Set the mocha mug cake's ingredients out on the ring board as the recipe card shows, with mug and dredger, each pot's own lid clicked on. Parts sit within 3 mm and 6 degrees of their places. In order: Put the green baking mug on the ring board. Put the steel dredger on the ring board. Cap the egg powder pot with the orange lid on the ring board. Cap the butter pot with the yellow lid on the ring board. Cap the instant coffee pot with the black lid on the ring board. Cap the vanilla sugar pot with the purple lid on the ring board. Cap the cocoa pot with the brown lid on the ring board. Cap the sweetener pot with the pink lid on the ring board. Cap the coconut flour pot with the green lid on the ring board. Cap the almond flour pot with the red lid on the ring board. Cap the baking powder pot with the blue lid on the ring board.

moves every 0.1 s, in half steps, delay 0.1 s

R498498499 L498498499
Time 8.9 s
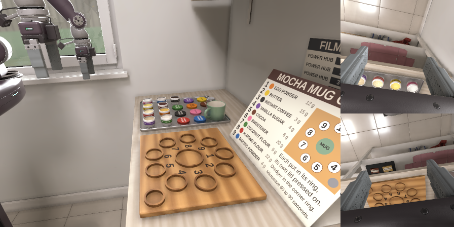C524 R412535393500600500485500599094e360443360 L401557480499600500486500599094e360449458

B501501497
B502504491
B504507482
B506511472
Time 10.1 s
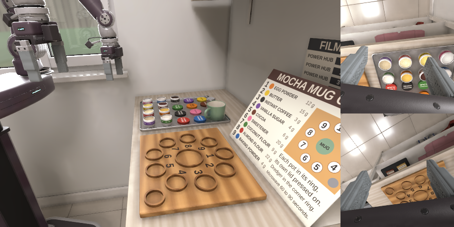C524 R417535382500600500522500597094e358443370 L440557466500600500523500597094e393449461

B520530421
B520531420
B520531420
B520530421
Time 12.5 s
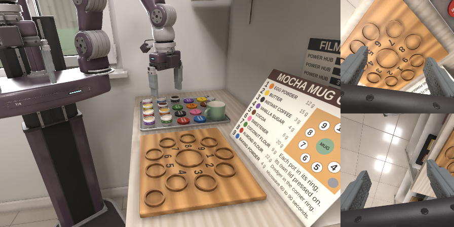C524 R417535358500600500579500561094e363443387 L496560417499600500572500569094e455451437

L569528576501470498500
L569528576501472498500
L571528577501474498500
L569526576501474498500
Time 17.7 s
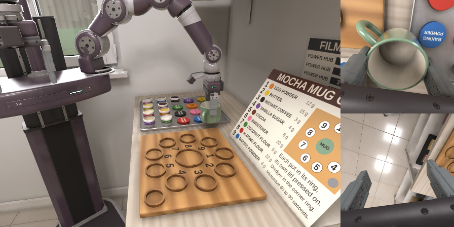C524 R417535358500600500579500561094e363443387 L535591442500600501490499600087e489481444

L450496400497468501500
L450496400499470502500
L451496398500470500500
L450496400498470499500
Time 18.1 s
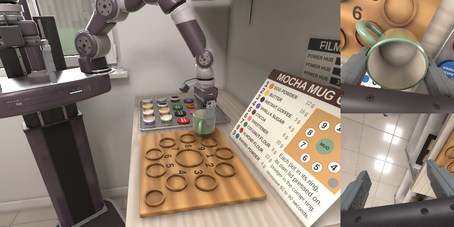C524 R417535359500600500579500561094e363443387 L524591420500600501466499594087e484479431

L450496400497470501500
L450498400497470501500
L451500403498472499500
L460504421498476499500
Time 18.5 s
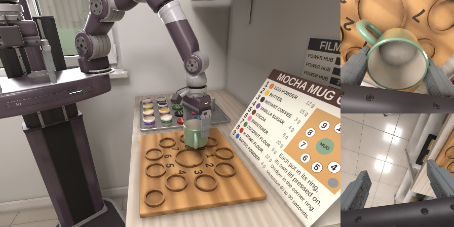C524 R417535359500600500579500561094e363443387 L514591398500600501446499584087e477479418

L471508442497482501500
L482506468
L494498490500498500500
hold
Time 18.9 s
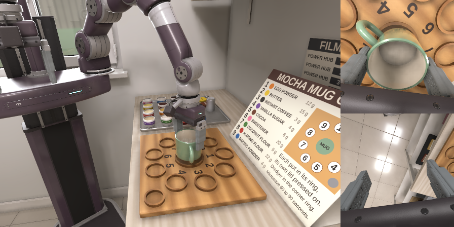C524 R417535358500600500579500561094e363443387 L509593388500600500437500578087e475481413

L499496502
hold
hold
L498500499498494499500
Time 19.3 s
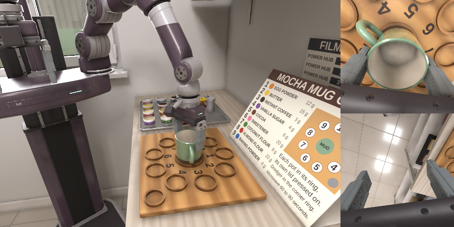C524 R417535358500600500579500561094e363443387 L509593388500600500437500578087e475481413

L498504499498488499500
L500508500500486500500
L500510500500490500500
L497512501
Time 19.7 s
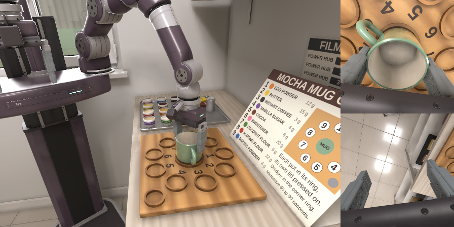C524 R417535358500600500579500561094e363443387 L509596387500600500430500572087e476483412

L497512501500498500500
L497506501
hold
L497502501500500500500
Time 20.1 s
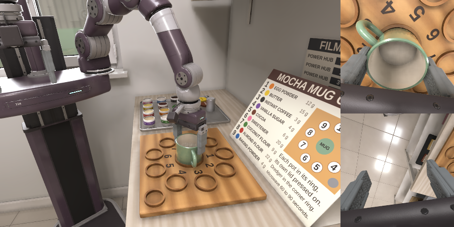C524 R417535359500600500579500561094e363443387 L509597387500600500430500571087e477484412

hold
hold
L499496502500500500500
hold
hold
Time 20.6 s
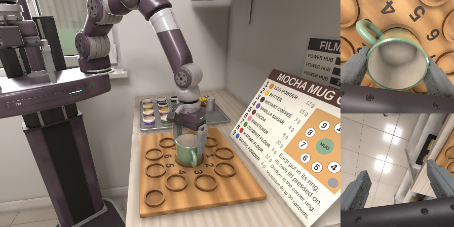C524 R417535358500600500579500561094e363443387 L509597387500600500430500571087e477484412

hold
hold
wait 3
L497496501500500500510
hold
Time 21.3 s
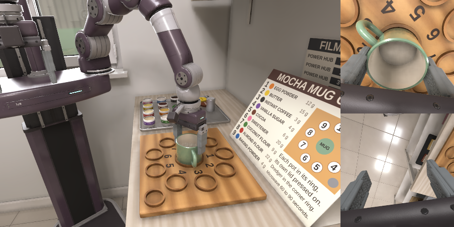C524 R417535358500600500579500561094e363443387 L509597387500600500430500571094e477484412

hold
L497480501
L497452501
L500424509
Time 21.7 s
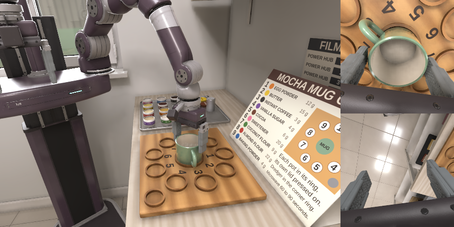C524 R417535358500600500579500561094e363443387 L509592388500600500430500571094e475480413

L503408520
L515424546
L527458579502500501495
L534484601
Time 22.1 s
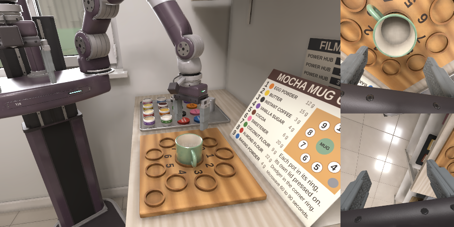C524 R417535358500600500579500561094e363443387 L513577398500600500430501571089e472470422

L535496606502500501495
L535500606500498500500
L533498607501498498494
L533498607503498499500
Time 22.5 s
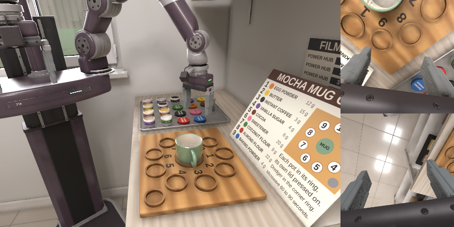C524 R417535359500600500579500561094e363443387 L521577420500600499429501570078e477468435

L534498605503498499495
L534498605
L534498608503500499495
L534500608
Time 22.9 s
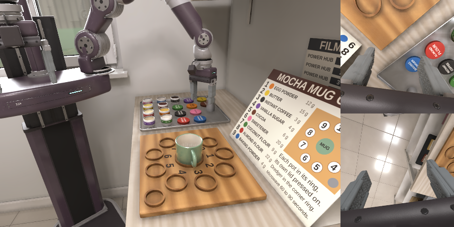C524 R417535359500600500579500561094e363443387 L529577443500600499428500570068e481470448

L534500605501500498495
L533498607
L533498607503502499495
L534502605503504499500
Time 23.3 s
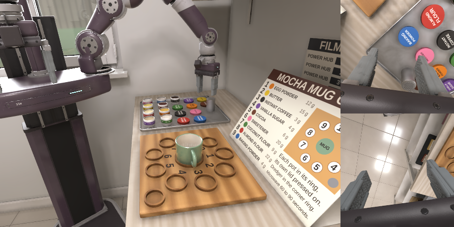C524 R417535359500600500579500561094e363443387 L536577466500600499429500570058e485474460

L534506605501506498500
L530522599501506498500
L528544591503506499500
L521556569503506499500
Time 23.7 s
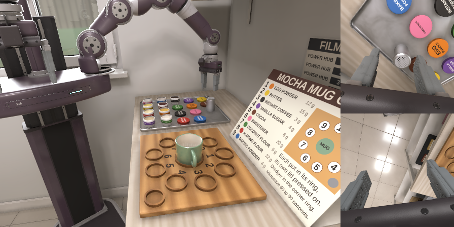C524 R417535359500600500579500561094e363443387 L544582488499600499432500573058e490485472

L510558537
L503542515
hold
hold
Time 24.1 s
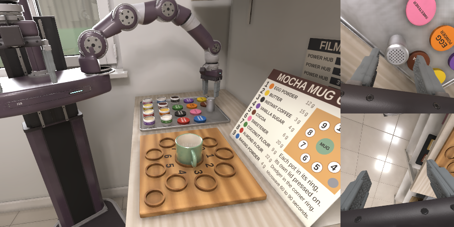C524 R417535359500600500579500561094e363443387 L546591493500600500433500574058e493493476

hold
L498502499
L501520503
L504538506
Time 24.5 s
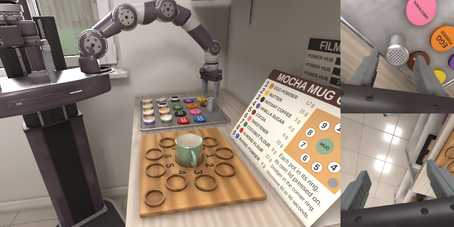C524 R417535359500600500579500561094e363443387 L546593493500600500433500574058e493494476

L502542505
L499538502
L498520499
hold
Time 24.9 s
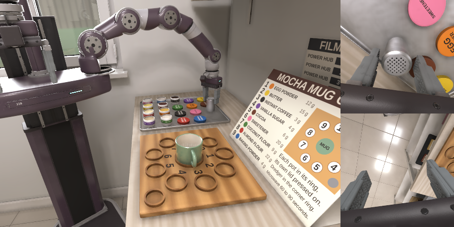C524 R417535359500600500579500561094e363443387 L546601494500600500433500574058e495501477

hold
L496498500500500500460
L497498501500500500460
L497498501500500500460
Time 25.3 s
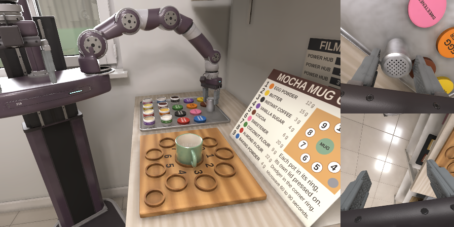C524 R417535359500600500579500561094e363443387 L546601494500600500433500574044e495501477

L498498499500500500490
L498498499500500500490
L498498499500500500490
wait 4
L497468496
L494436490
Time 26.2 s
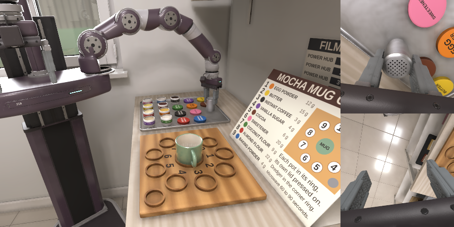C524 R417535359500600500579500561094e363443387 L546600493499600500433500574044e494499476

L485418472498498499500
L476414451
L467424429500498500500
L461444415
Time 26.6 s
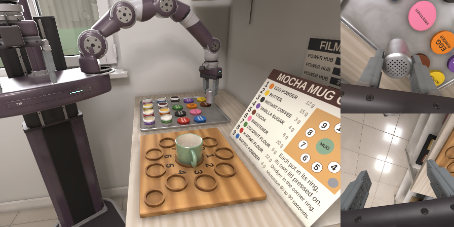C524 R417535359500600500579500561094e363443387 L543583486501600500432501574044e489482470

L458466406
L456480401
L456488398
L454494397499502502500
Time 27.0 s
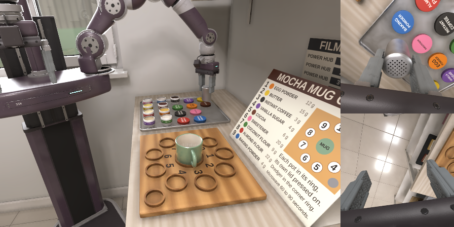C524 R417535359500600500579500561094e363443387 L534577465501600500432500573044e483472458

L454496397499504502500
L455496400497506501500
L453498399497508501500
L454498397499508502500
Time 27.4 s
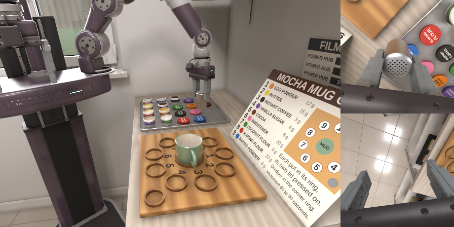C524 R417535358500600500579500561094e363443387 L525577443501600500435500576044e478468446

L453498399499508502500
L453498399497508501500
L456496398498510499500
L453496399498510499500
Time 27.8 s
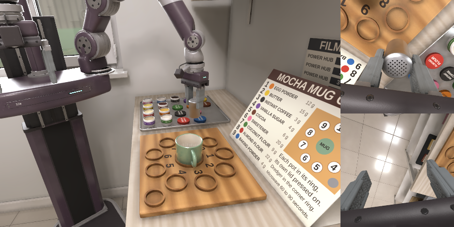C524 R417535358500600500579500561094e363443387 L515577421500600500439500580044e473466433

L453498399497510501500
L454498397497510501500
L454498397499508502500
L453498399499508502500
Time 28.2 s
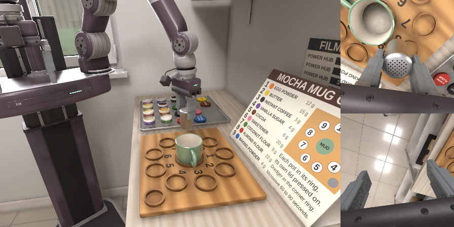C524 R417535358500600500579500561094e363443387 L506577399500600500445500584044e468467421

L454498397498508499500
L453498399498506499500
L453498399497504501500
L453500399497504501500
